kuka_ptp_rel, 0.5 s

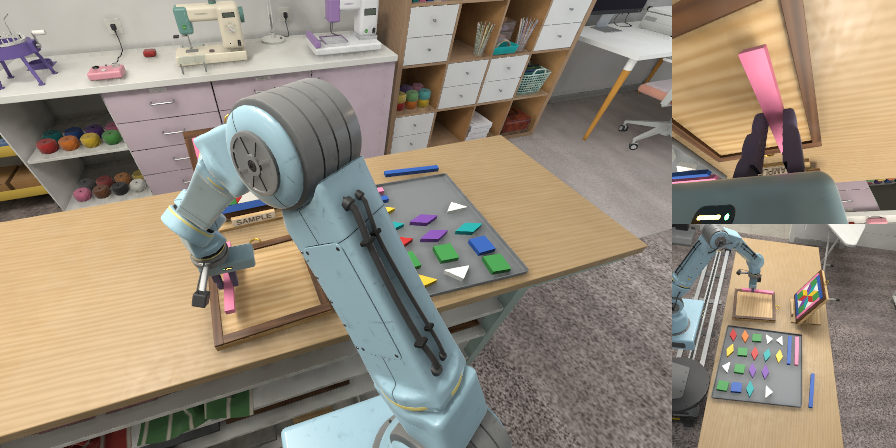R joints -28 32 9 107 -20 47 30, 462 277 939, 1 0 -100, 2 100 0, 18. Torso joints 516. Base. Head -17 45. Camera 18 161 1506, 68 -21 -71, -29 -96 0

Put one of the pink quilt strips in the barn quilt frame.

PTP_REL {A1 -1.55, A2 1.26, A3 0.71, A4 -0.83, A5 -0.60, A6 -0.59, A7 -0.23}
GRIP(8.4)
